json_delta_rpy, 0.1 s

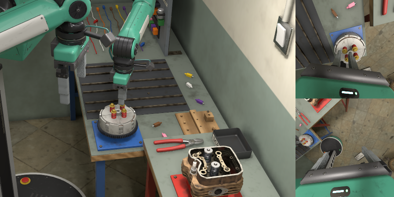R 394 -424 503, 0 0 -100, 0 -100 0, 110. L 401 65 142, -1 -1 -100, 0 -100 1, 23. Base. Camera 728 -1354 1138, -14 82 -56, 98 20 5

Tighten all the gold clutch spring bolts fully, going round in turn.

{"left": {"position": {"x": 0.1, "y": -0.5, "z": 0.0}, "rotation": {"roll": 0.2, "pitch": 0.1, "yaw": 10.7}}}
